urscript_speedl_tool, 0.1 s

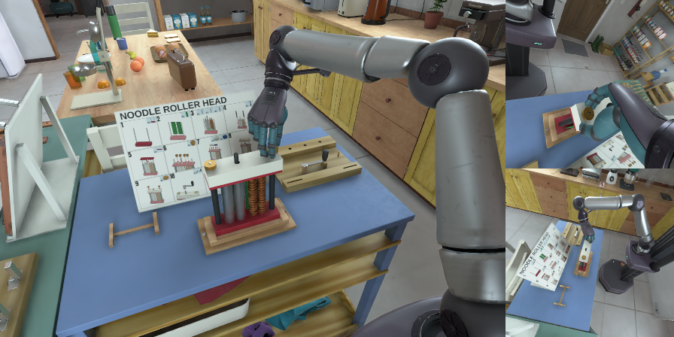R 39 400 598, 1 100 0, -41 0 -91, 37, tips 15 21 124, 23 72 125, 7 72 125, -10 40 66, -21 39 60. Base. Camera 645, -2 61 79, 100 3 0

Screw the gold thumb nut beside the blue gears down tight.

speedl(in_tool([-0.004, 0.014, -0.002, -0.01, 0.00, 0.43]), a=5)
rq_move(182)
set_thumb([0.001, 0.009, 0.000])
set_index([0.000, 0.000, 0.000])
set_middle([0.000, 0.000, 0.000])
set_ring([0.000, 0.000, 0.000])
set_little([0.000, 0.000, 0.000])
set_base([0.000, 0.000, 0.00])
